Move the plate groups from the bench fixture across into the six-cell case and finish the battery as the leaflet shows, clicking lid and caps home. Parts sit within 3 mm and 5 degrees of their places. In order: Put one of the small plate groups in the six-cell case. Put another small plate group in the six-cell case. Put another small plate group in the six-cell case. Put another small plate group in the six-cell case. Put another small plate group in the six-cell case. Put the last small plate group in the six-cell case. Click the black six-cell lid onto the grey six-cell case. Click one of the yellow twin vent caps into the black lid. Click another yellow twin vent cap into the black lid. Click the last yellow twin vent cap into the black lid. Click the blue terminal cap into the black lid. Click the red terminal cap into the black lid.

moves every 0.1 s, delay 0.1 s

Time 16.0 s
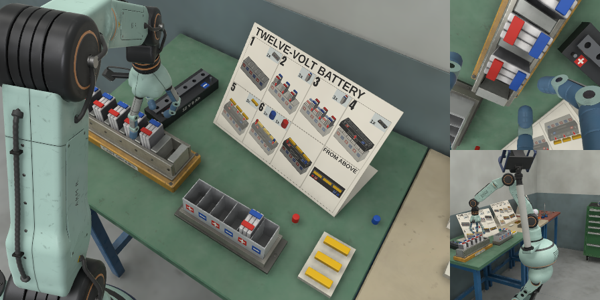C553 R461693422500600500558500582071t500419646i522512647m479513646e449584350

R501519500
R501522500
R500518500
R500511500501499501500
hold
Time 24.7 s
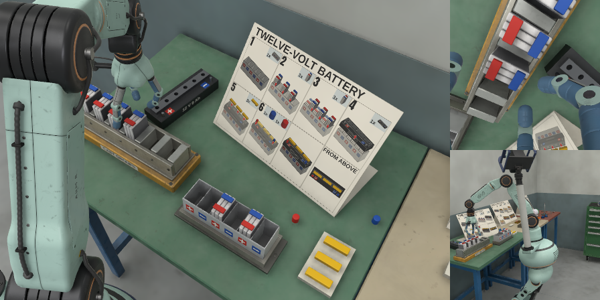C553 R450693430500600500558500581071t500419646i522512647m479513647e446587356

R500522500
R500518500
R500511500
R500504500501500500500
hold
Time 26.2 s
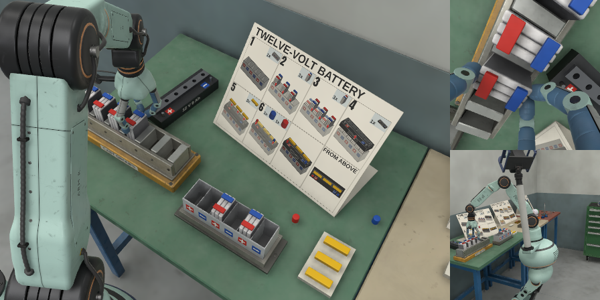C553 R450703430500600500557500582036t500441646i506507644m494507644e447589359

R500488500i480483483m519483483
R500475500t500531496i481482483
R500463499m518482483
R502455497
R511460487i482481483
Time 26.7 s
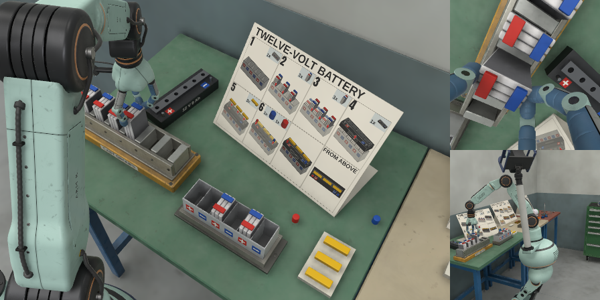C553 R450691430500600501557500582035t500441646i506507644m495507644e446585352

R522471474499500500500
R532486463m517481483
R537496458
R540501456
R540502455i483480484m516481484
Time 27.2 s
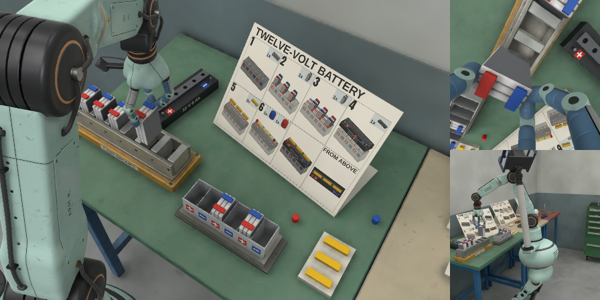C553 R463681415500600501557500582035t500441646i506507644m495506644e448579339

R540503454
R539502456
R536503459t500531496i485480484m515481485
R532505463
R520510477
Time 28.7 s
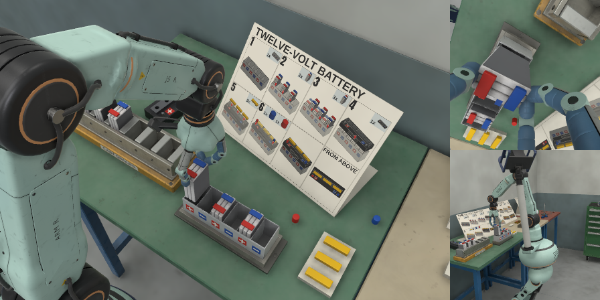C553 R490691384500600500557500582035t500440646i506506644m494506644e450576327

R500529500
R500531500i489479487m510480488
R500526500
R500521499499500501500
R500511500i490480487
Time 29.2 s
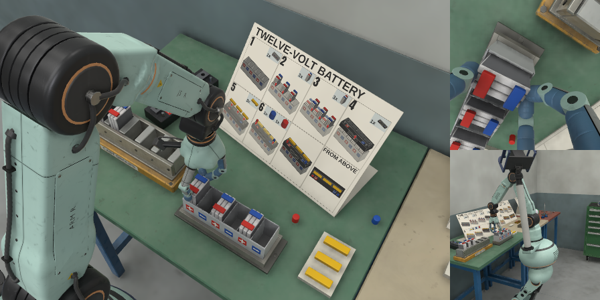C553 R490708385500600499557501582035t500439646i506505644m494505644e458581338

hold
Ri491480488m509481488
hold
Rt500507501i503498499m497498499
Rt500492500i506504500m494504500
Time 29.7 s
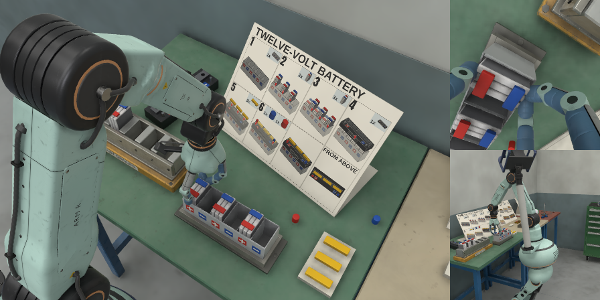C553 R490710385500600499557501582035t500439646i506504644m494504644e458581339

Rt500491500i506504500m494504500
Rt500489499i507503499m493504499
R500501499500500500500i507503499m493504499
Rt500496500i510505502m489505502
Rt500498501i508504503m492504503
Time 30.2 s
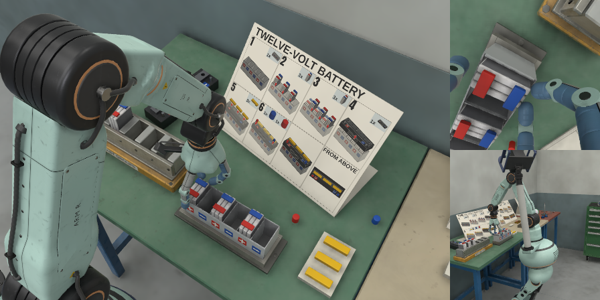C553 R490710384500600499557501582057t500426645i515509643m485510643e458581339

Ri505503503m495502503
Rt500498501i502501502m499500502
Rt500496500
Rt500496500
Rt500497500
hold
R500498500
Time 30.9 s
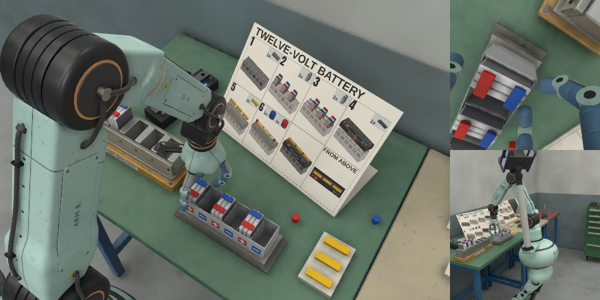C553 R490710384500600499557501582071t500420646i521513647m479512647e458581339

R500488500
R498476501501497499500
R491470506501486499500
R483471511500473500500
R477481516499462500500
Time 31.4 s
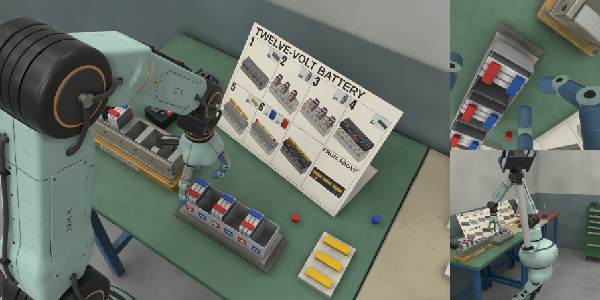C553 R488701385501600500550500587071t500420646i521513647m479512647e454578333

R474490519499456500500
R473495520499454500500
R473496519500453501500
R473496518500455501500
R473496519500455500500
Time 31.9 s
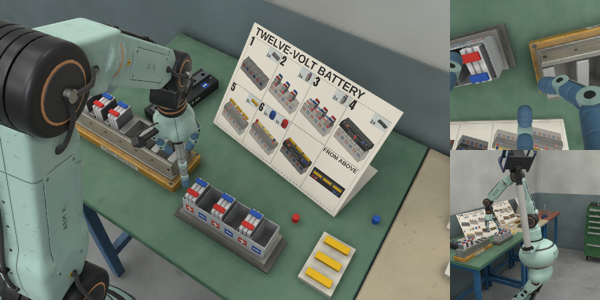C553 R473695396501600500464501593071t500420646i521513647m479512647e449577333

R473496519500454500500
R474495519500454501500
R474495519500454501500
R473496519500454500500
R473496519500454500500
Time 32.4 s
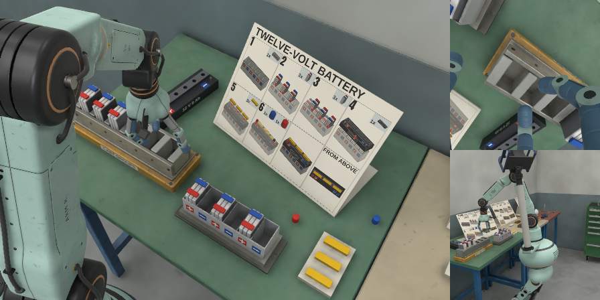C553 R459692407501600500405501532071t500420646i521513647m479512647e447578338

R472496519500454501500
R471497520500454501500
R469499522500455500500
R466502524500456500500
R466505524500460501500
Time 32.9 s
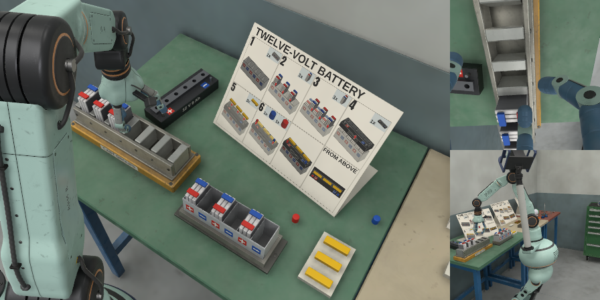C553 R443691418501600500414501449071t500420646i521513647m479512647e443581346

R471506520501468501500
R480505514501480500500
R490503507501491500500
hold
R500500500500500501500
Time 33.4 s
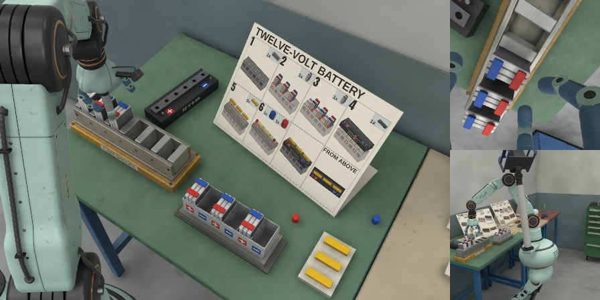C553 R432693426500600501442501418071t500420646i521513647m479512647e440584352

hold
hold
R501509499
R501519499
R501521500
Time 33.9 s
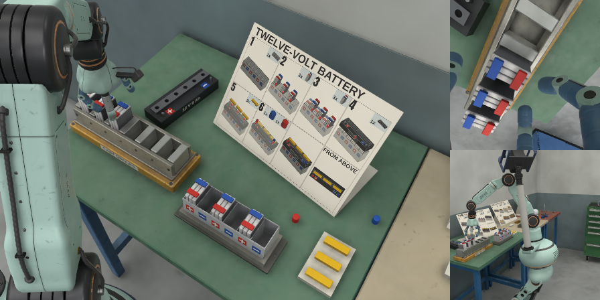C553 R432696426500600501442500418071t500420646i521513647m479512647e440585354

R501519500499499499500
R500511500
R500503500500500500500
R500500500
hold
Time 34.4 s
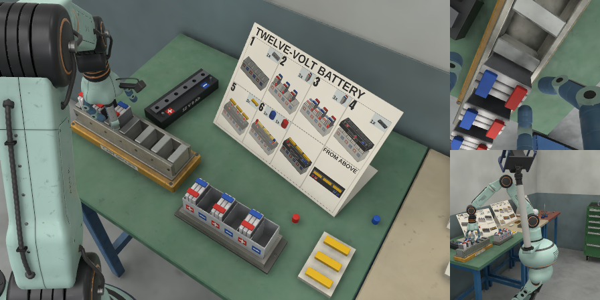C553 R432702426500600500443500418071t500420646i521513647m479512647e440587357

Rt500510501i495497500m505497500
Rt500523500i490494500m510494500
Rt500522500i490494500m511494500
Rt500518499i495497500m505497500
Rt500503500i498498500m505497500
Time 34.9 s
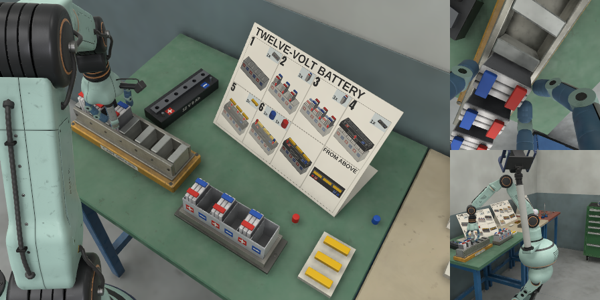C553 R432702426500600500443500418047t500439647i514509647m486508647e440587357

Rt500512500i489492493m511492493
Rt500523498i478485484m522485484
Rt500533495i473482477m527482476
Rt500533495i480483482m520483481
Ri481483484m519482483
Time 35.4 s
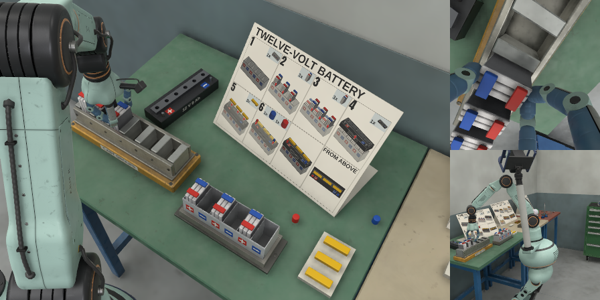C553 R432703426500600500443500418035t500441647i506507644m495507644e440587357

Rt500531496i482482484m518482483
R500498499m518481483
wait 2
R500485500i483481484m517480484
R500471500
R500458499501501500500
R502453496501504500500
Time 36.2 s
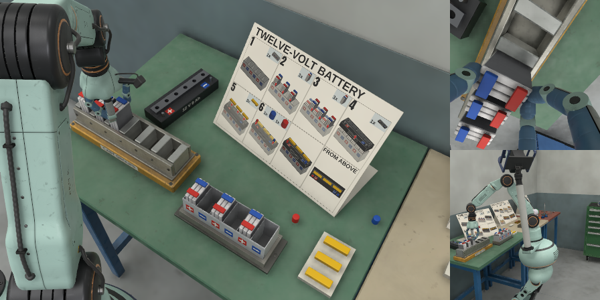C553 R432695426500600500442500418035t500441646i506507644m495507644e441584352

R513460488500516500500t500530496i484481485m516480484
R525474478500531500500
R534488473500541500500
R538496471500544500500i485481485m515480484
R540500471499545500500
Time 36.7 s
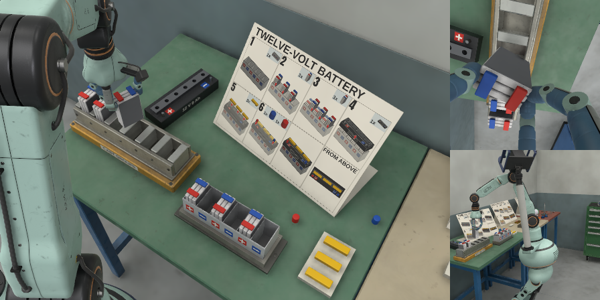C553 R444680416500600501410500456035t500441646i506507644m494507644e444578337

R542501471499546499500i486481486m514479485
R544501472500546499500
R546500470500547499500
R547500470499546499500i487481487m513479486
R549500470499546499500
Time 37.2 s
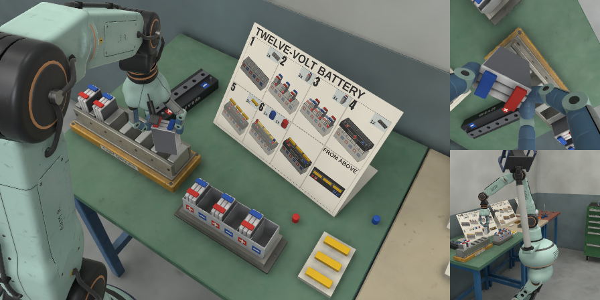C553 R465681402499600500405499533035t500441646i506506644m494506644e446576328

R552500469500546499500
R552500468500545499500t500531496i488481488m512479486
R554501465499547499500
R554500464499546499500i489481488
R556500462498547499500
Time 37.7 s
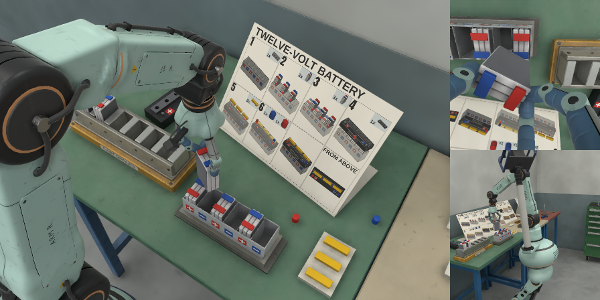C553 R495682382499600501472499596035t500440646i505506644m494505644e449575323

R555501461498546499500i490481488m511479486
R551502461499542499500
R547503463499537499500i491481489m511479487
R535503471499527499500
R524502480499518499500
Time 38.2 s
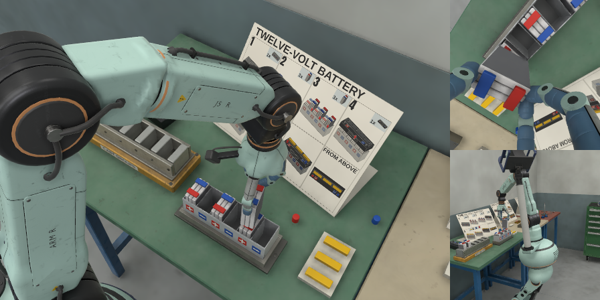C553 R520683364499600501543500591035t500440646i505505644m494505644e455576325

R511501490499509499500i492480489m510479487
R504500497
hold
hold
hold
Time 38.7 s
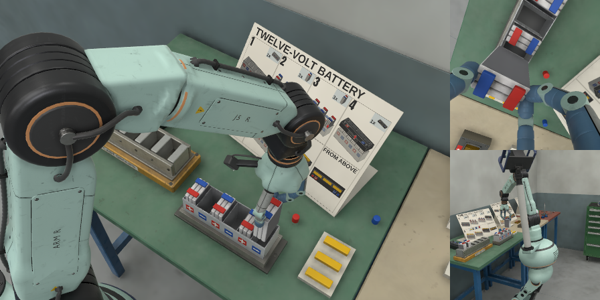C553 R526684358500600501558499582035t500439646i506505644m494505644e459577325

R499498500499500500500
R500503501
R501511503499499501500
R501517504
R501517503
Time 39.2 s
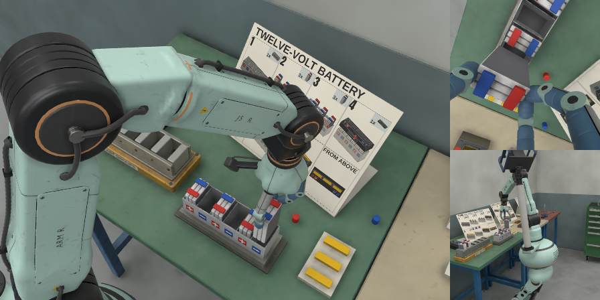C553 R527688359499600500557501582035t500439646i506505644m494505644e461578327

R500518501
R500522500
R500527500i492481489m509480488
R500530500499499500500
R500529500
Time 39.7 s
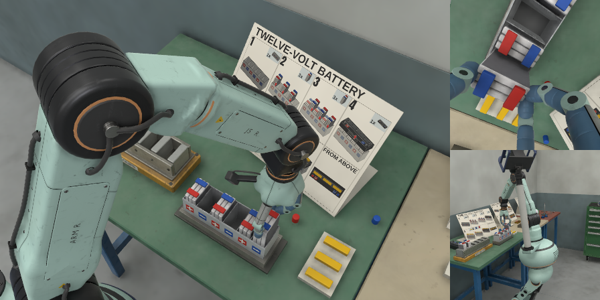C553 R527702359499600499556501583035t500439646i506505644m494505644e469582331

R500524500
R500514500
R499505500
hold
hold
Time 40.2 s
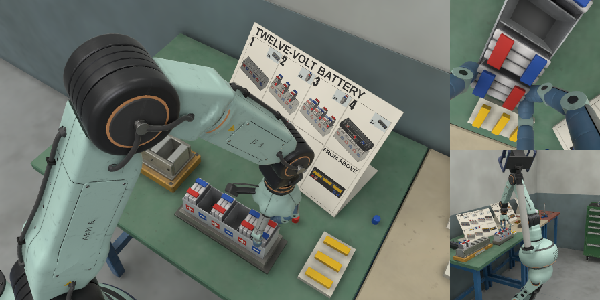C553 R527710359500600499556501583035t500439646i506505644m494505644e473584334

hold
Rt500492501i506504500m494504500
Rt500491500
Rt500489499i506504499m494504499
Rt500489498i507504499m494504499
R500501500501500500500t500494500i509505501m492504500
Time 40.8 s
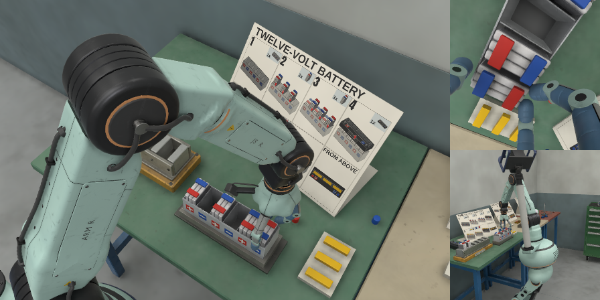C553 R527709359499600499556501583050t500429646i511508643m489508643e473584334

Rt500498501i510505503m491504503
Rt500499501i507503503
Rt500497501
Rt500496500i501500501
Rt500496500m499500501
Rt500498500i500499501
